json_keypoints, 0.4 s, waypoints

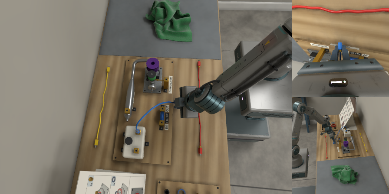R 464 221 34, 33 -22 -92, -7 96 -26, 11. Camera 528 467 759, 8 -35 -93, -100 -7 -6
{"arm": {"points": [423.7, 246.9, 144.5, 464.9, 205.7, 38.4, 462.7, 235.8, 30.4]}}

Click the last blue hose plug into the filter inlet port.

{"arm": {"points": [437.7, 285.7, 172.2, 512.6, 269.4, 79.3, 512.6, 289.3, 78.0]}}
